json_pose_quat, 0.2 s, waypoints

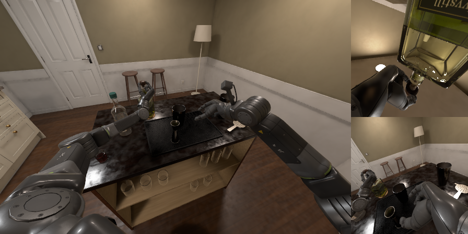R 511 128 232, -8 76 -64, 99 11 0, 40, tips 15 9 124, 15 85 125, 6 44 74, -10 40 66, -21 39 59. L 640 537 258, 37 69 62, -88 47 0, 18, tips 14 -23 124, 15 -68 125, 7 -45 63, -10 -43 56, -22 -42 51. Camera 72 40 539, 72 34 -60, 43 -90 0
{"right": {"position": [0.511, 0.128, 0.232], "rotation": [0.315, -0.606, -0.673, -0.282], "gripper": 0.040, "thumb": [0.015, 0.009, 0.124], "index": [0.015, 0.085, 0.125], "middle": [0.006, 0.044, 0.074], "ring": [-0.010, 0.040, 0.066], "little": [-0.021, 0.039, 0.059]}, "left": {"position": [0.640, 0.537, 0.258], "rotation": [0.772, -0.223, 0.372, 0.466], "gripper": 0.018, "thumb": [0.014, -0.023, 0.124], "index": [0.015, -0.068, 0.125], "middle": [0.007, -0.045, 0.063], "ring": [-0.010, -0.043, 0.056], "little": [-0.022, -0.042, 0.051]}}

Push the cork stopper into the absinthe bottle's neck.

{"right": {"rotation": [0.316, -0.605, -0.674, -0.282]}, "left": {"position": [0.640, 0.537, 0.257], "rotation": [0.771, -0.225, 0.372, 0.465], "gripper": 0.003, "thumb": [0.016, -0.051, 0.115], "index": [0.020, -0.040, 0.115], "middle": [0.007, -0.045, 0.062], "ring": [-0.011, -0.042, 0.056], "little": [-0.021, -0.041, 0.051]}}
